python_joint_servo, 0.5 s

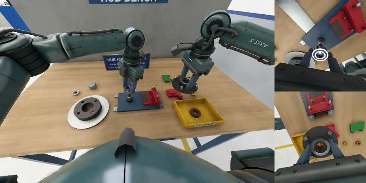R joints 99 59 -82 114 -80 102 -34, 406 -251 147, 1 0 -100, 100 1 1, 54. L joints 100 9 -93 84 104 -99 22, 429 5 106, -11 15 -98, -80 -60 0, 47. Torso joints 342. Base. Head -5 46. Camera 110 -7 411, 69 -6 -72, -9 -100 0
right.servo_j([1.723, 1.026, -1.428, 1.982, -1.392, 1.781, -0.598])
right.gripper.move(0.054)
left.servo_j([1.741, 0.163, -1.620, 1.474, 1.812, -1.737, 0.382])
left.gripper.move(0.047)
torso.move(0.342)
base.move(0.000, 0.000, 0.000)
head.move(-0.089, 0.803)

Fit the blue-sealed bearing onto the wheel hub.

right.servo_j([1.727, 1.025, -1.426, 1.982, -1.388, 1.785, -0.596])
right.gripper.move(0.044)
left.servo_j([1.663, 0.161, -1.664, 1.506, 1.717, -1.674, 0.290])
left.gripper.move(0.036)
